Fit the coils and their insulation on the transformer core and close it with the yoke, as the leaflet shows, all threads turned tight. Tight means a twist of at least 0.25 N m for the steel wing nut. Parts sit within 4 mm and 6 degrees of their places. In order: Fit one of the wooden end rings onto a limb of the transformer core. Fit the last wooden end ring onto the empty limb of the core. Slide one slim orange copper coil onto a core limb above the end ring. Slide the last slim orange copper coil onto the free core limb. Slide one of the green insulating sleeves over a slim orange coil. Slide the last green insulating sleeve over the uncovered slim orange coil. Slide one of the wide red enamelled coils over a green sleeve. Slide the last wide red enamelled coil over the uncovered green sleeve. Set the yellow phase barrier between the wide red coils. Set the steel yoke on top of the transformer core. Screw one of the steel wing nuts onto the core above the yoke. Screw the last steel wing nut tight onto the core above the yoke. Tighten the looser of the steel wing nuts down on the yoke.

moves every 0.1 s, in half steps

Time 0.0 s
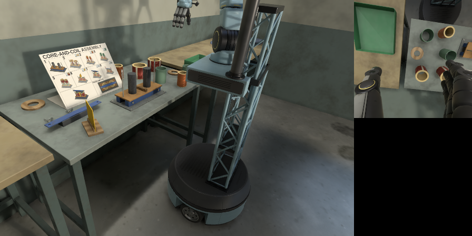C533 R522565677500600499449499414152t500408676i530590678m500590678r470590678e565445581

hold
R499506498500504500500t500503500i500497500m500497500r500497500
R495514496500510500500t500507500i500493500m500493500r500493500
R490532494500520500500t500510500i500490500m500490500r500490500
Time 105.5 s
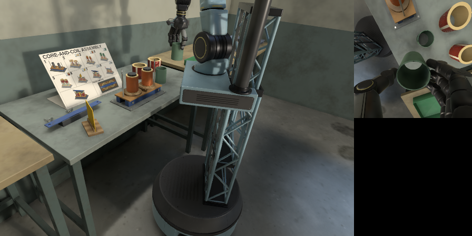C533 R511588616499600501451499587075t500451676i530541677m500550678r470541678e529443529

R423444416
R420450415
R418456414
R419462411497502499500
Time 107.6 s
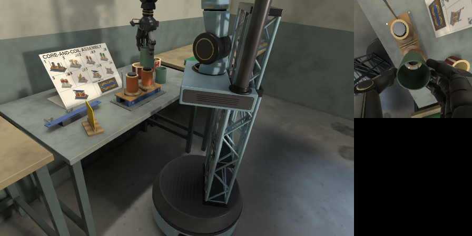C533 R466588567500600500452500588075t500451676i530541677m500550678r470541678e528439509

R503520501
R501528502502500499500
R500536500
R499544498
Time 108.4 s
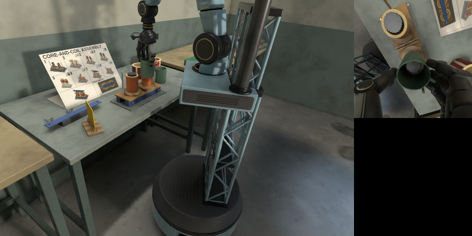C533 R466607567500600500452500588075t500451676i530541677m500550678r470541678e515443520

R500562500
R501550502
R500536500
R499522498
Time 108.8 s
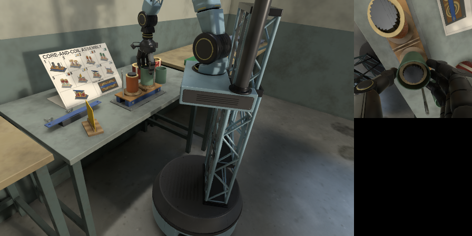C533 R466618567500600500452500588075t500451676i530541677m500550678r470541678e507447528

R501510497
R502504499
R500500500
hold
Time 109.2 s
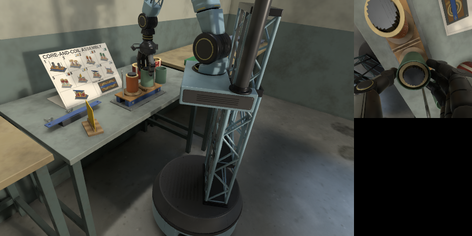C533 R466620567500600500452500588075t500451676i530541677m500550678r470541678e506448528

hold
Rt500506499i500499500m500492499
R500498500t500502500m500497500r500499500
Rt500499500i500501500m500501500r500501500
R500496500
Rt500499500i500502500m500501500r500502500
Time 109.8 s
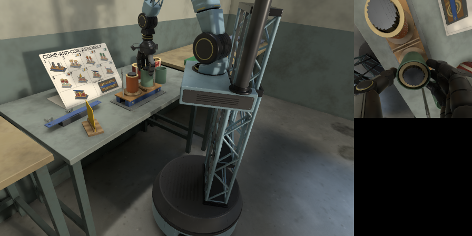C533 R466619567500600500452500588078t500450676i530541677m500551678r470542678e506448528

Rt500499500i500502500m500501500
Rt500497500i500504500m500503500r500504500
Rt500493500i500509500m500507500r500509500
Rt500491500i500514501m500509500r500514500
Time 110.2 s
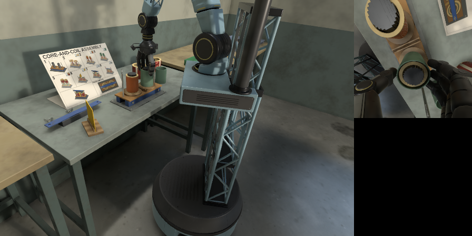C533 R466619567500600500452500588083t500447676i530545677m500554678r470545678e507448528

Rt500490500i500514501m500509500r500514500
Rt500494500
Rt500499500i500502500m500500499r500502500
R502492499t500498500i500503500m500501500r500503500
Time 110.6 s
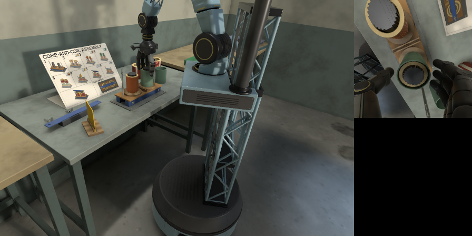C533 R466619567500600500452500588099t500439676i530558678m500562678r470558678e507448528

R502482499m500500499r500502500
R500462500m500499500
R501444502
R503426510
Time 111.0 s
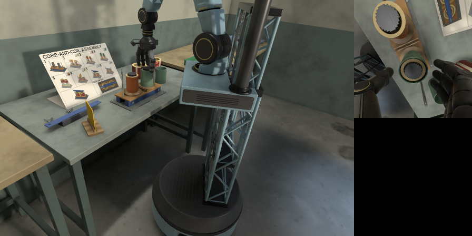C533 R466612567500600501452499588099t500438676i530560679m500561678r470560678e512445523

R509416522500498500500
R516420544
R525432566
R529456588
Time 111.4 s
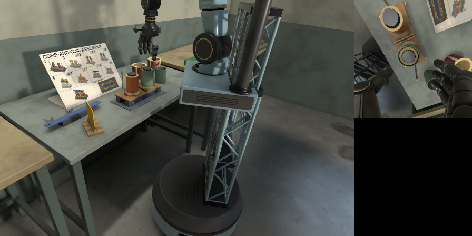C533 R469595575499600501451499587099t500438676i530560678m500560678r470560678e523441516

R537478603499498498500
R539504608
R539522608500498500500
R537542603
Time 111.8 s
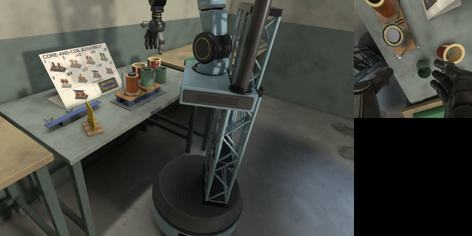C533 R477594598500600499450500587099t500438676i530560678m500560678r470560678e521444527

R533558595
R529574582502498499500e475542591
R525586566
R517588547
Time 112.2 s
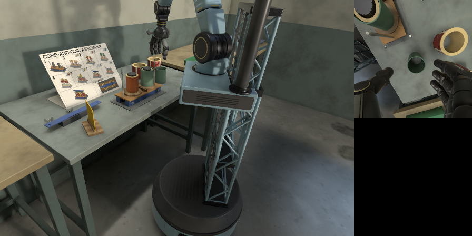C533 R484609615500600499449501586099t500438676i530560678m500560678r470560678e515452546

R510580529
R503558514
R502534504
R500516500
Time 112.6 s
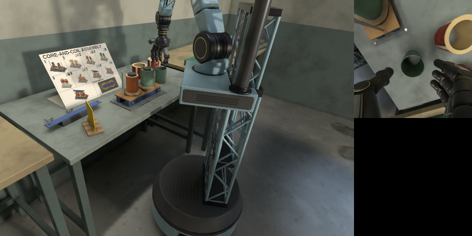C533 R485622620500600499449500586099t500438676i530560678m500560678r470560678e511459556

hold
R500502500
hold
hold
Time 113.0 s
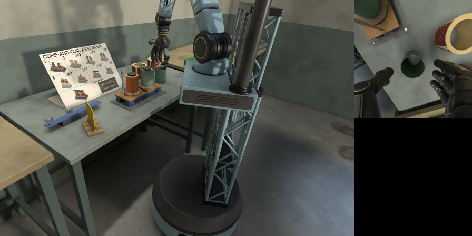C533 R485623620500600500449500586099t500438676i530560678m500560678r470560678e511459556

R500504500
R500510500
R502520499500498500500
R503528501
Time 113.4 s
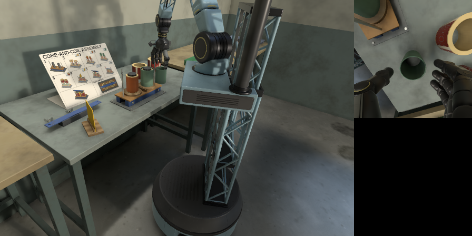C533 R486626620500600500448500586099t500438676i530560678m500560678r470560678e511460558

R503536501
R500540500
R500538500
R500530500
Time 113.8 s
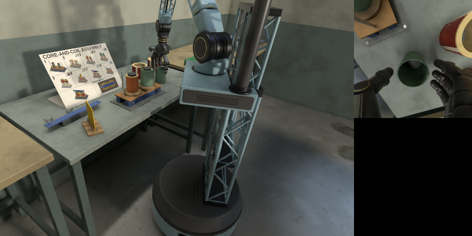C533 R486634620500600500448500586099t500438676i530560678m500560678r470560678e508465563

R500518500
R499510498
hold
hold
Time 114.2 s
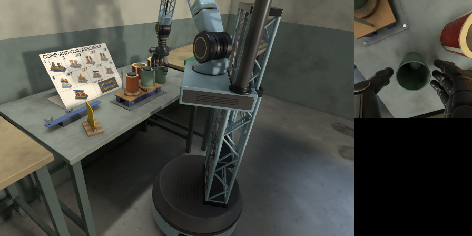C533 R486636620500600500448500586099t500438676i530560678m500560678r470560678e508466565

hold
Rt500504500i500498500m500496500r500497500
Rt500508500i500494500m500493500r500493500
Rt500511500i500491500m500490500r500490500
Rt500510500i500489500m500489500r500489500
Ri500489500m500488500r500488500
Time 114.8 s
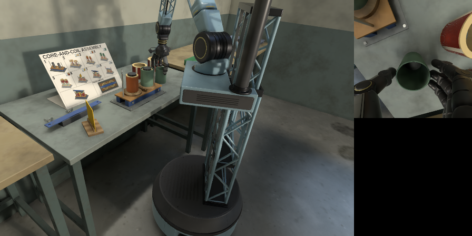C533 R486636620500600500448500586081t500447676i530552678m500551678r470551678e508466565

Rt500506500i500490500m500495500r500495500
Rt500498500i500495500m500501500r500495500
Rt500501500i500500499m500499500r500500499
Rt500504500i500501500m500496500r500498500
Rt500508499i500499499m500494499r500498499
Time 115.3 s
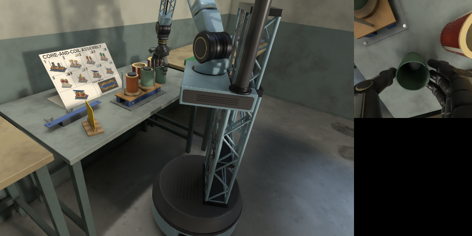C533 R486636620500600500448500586077t500449676i530545678m500549678r470544678e508466565

R500496500t500508499r500497500
R500490500t500508499i500496500m500493500r500496500
R499472498t500508499i500497500m500491499
R498448496i500497500r500497500
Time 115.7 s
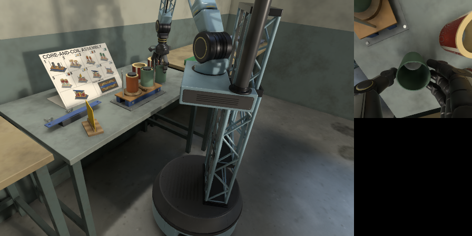C533 R486632619500600500448500586075t500451676i530542678m500549678r470541678e508465563

R496420493i500498500m500489499r500497500
R496398488
R493386481500502500500
R488382472
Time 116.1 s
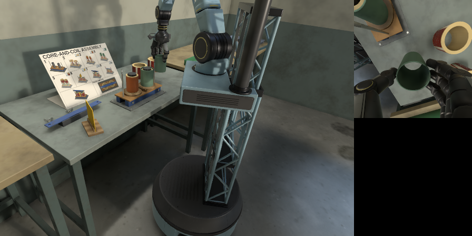C533 R484610617499600501449499586075t500451676i530541678m500549678r470540678e514454549

R483384462
R478388453
R472396440497502499500
R466404430
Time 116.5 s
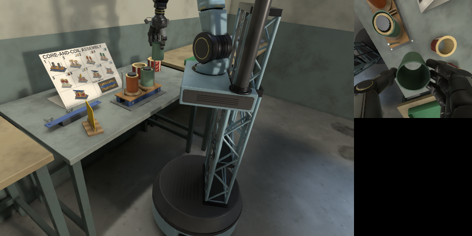C533 R479587606499600500450499586075t500451676i530541678m500549678r470540678e521444529

R461416419
R456428410
R453444403
R449458396
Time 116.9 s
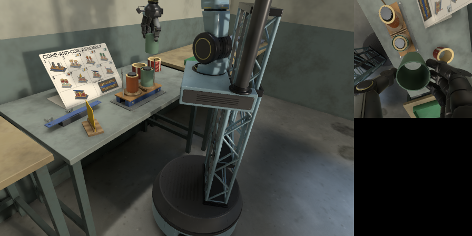C533 R471574589500600501450499587075t500451676i530541678m500549678r470540678e529439512

R446472390
R445484389
R445498389498502501500
R446512390
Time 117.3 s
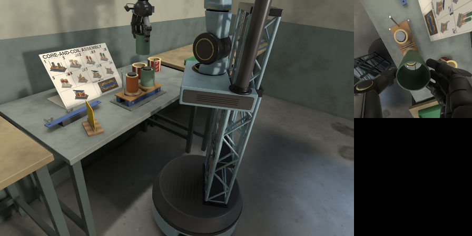C533 R458570563500600501451499587075t500451676i530541678m500549678r470540678e534437503

R448530394
R453546403
R461558419
R471560439
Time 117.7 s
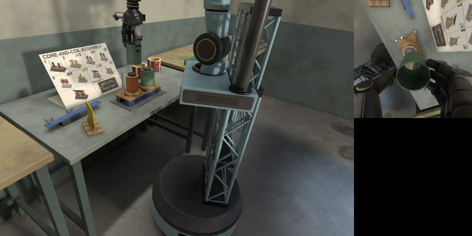C533 R449579545500600501451499587075t500451676i530541678m500549678r470540678e530438502

R482552460
R490536480
R497520495498502501500
R500508500
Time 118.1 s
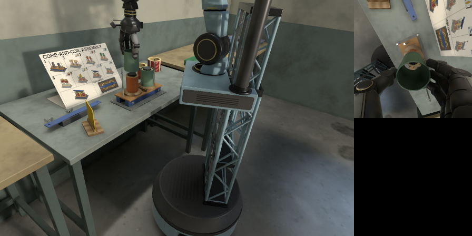C533 R446587540500600500451500587075t500451676i530541678m500549678r470540678e525439505

R500502500
hold
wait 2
R500502500
R500506500
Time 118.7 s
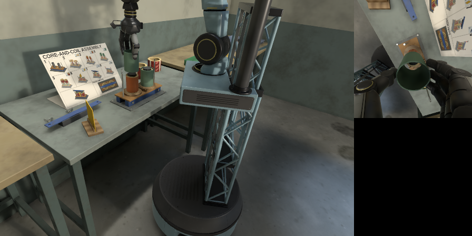C533 R446588540500600500451500587075t500451676i530541678m500549678r470540678e524439505

R500512500
R499520503502500499500
R499528503
R500536500
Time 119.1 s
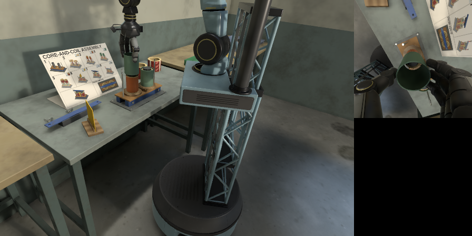C533 R446592540500600501451500587075t500451676i530541678m500549678r470540678e521440507

R502546499
R502554499e464512530
R500562500
R500566500501500502500
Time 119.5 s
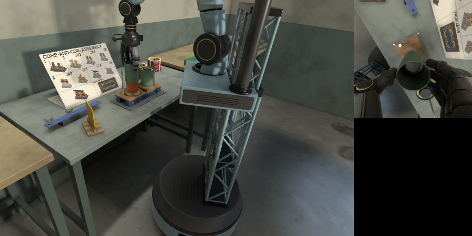C533 R447605540500600501451500587075t500451676i530541678m500549678r470540678e513442513

R499568498
R501562497
R500550500
R500538500
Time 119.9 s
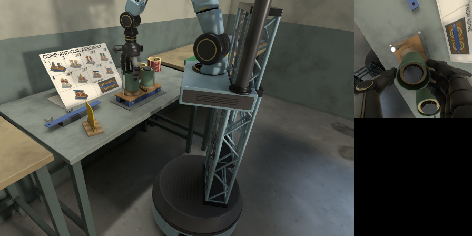C533 R446618540500600501451499587075t500451676i530541678m500549678r470540678e502447518

R500522500
R500510500
R502502499
hold
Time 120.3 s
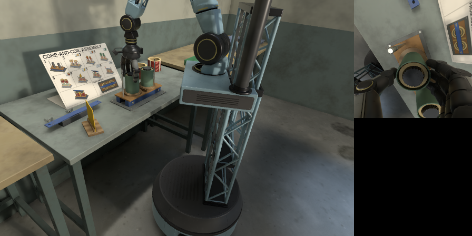C533 R447620540500600501451499587075t500451676i530541678m500549678r470540678e499449519

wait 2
Rt500504500m500495500r500499500
R500498500t500500499m500499500r500499500
Rt500499500i500501500m500501500r500501500
R500498500
Rt500499500i500502500m500501500r500502500
Rt500499500i500502500m500501500r500502500
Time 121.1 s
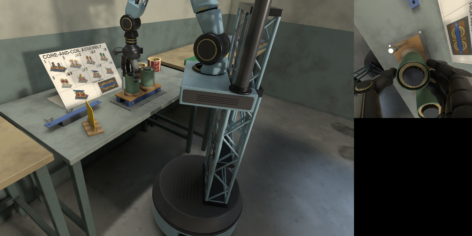C533 R447620540500600501451499587079t500449675i530542678m500551678r470542678e499448519

Rt500495500i500506500m500505500r500506500
Rt500492500i500513500m500508500r500512500
Rt500490500i500515500m500511500r500515500
Ri500512500m500508500r500513500
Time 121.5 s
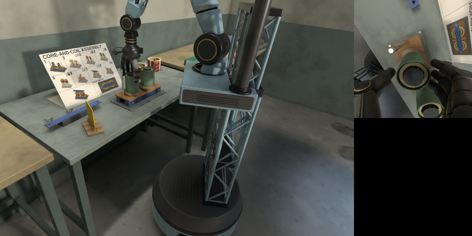C533 R446620540500600501451499587095t500441676i530554678m500559678r470554678e499448519

Rt500496500i500507500m500504500
R500498500t500499500i500502500m500499500r500502500
R500490500t500497500i500504500m500502500r500504500
R500478500t500494500i500507500m500505500r500507500
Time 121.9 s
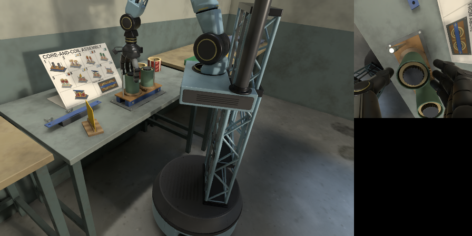C533 R446618540500600501451499587100t500438676i530559678m500562678r470560678e500448519

R501458502t500490500i500510500m500509500r500510500
R501442506t500488500i500511500m500511500r500511500
R503430519t500488500i500511500m500510500r500510500
R505426536t500491500
